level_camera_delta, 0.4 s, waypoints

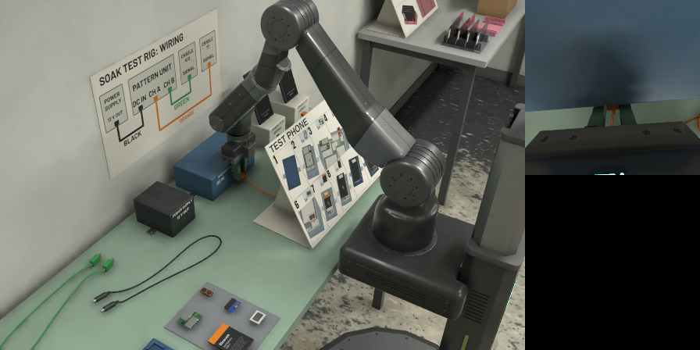R -73 1033 1386, 0 100 0, 54 0 84, 19. Base. Camera 1074, 0 60 80, 100 1 0

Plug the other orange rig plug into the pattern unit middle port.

R490500506500500501491 B499500500
